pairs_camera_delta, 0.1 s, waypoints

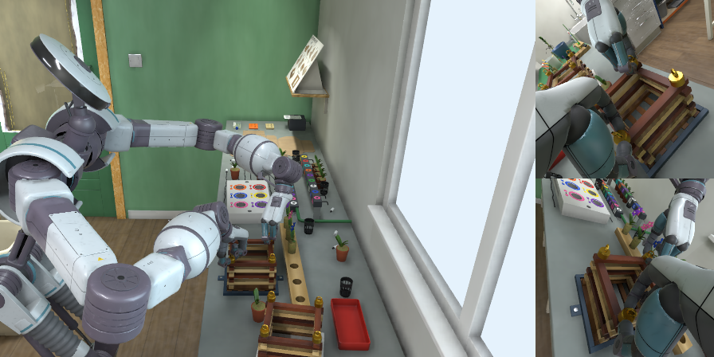R -113 268 1453, -5 91 42, 63 -30 72, 7, tips 24 38 133, 27 77 135, 9 55 79. L 10 214 1579, -3 91 42, 28 -39 88, 7, tips 25 -39 133, 26 -77 135, 9 -56 79. Base. Camera 976, 3 -91 -42

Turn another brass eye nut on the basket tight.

R: position x=-1 y=+0 z=-1 rotation rx=-1.3 ry=+27.3 rz=+12.1 grip=-7 thumb thumb_x=+2 thumb_y=+8 thumb_z=-4 index index_x=+2 index_y=-11 index_z=-5 middle middle_x=+0 middle_y=+1 middle_z=+0 | L: position x=+0 y=+1 z=-2 rotation rx=-0.5 ry=+30.6 rz=+14.7 grip=-7 thumb thumb_x=+1 thumb_y=-10 thumb_z=-5 index index_x=+2 index_y=+11 index_z=-5 middle middle_x=+0 middle_y=+0 middle_z=+0 | base forward=+0 left=+0 turn_left=+0.0
